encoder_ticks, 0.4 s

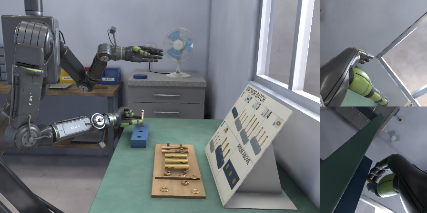R joints -12 7 -34 104 -30 -4 -61, 432 14 63, 100 -7 -4, 7 100 -2, 7, tips 15 36 124, 23 58 125, 6 58 126, -10 43 56, -22 41 51. L joints 34 29 -44 135 -18 -75 135, 505 75 355, 73 -67 -10, -68 -73 -5, 96, tips 15 12 123, 21 -106 124, 4 -106 125, -13 -107 122, -28 -104 102. Torso joints 439. Base. Camera 186 -1312 441, 24 94 -23, 97 -24 2
1912,2125,1657,3236,1705,2006,1357,7,15,36,124,23,58,125,6,58,126,-10,43,56,-22,41,51,2430,2374,1545,3581,1846,1196,3582,96,15,12,123,21,-106,124,4,-106,125,-13,-107,122,-28,-104,102,439,0,0,2048

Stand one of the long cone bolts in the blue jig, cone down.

1912,2125,1657,3237,1705,2006,1357,23,15,29,125,23,67,125,7,67,125,-10,40,59,-21,40,56,2430,2373,1545,3582,1846,1196,3582,96,15,12,123,21,-106,124,4,-106,125,-13,-107,122,-28,-104,102,439,0,0,2048
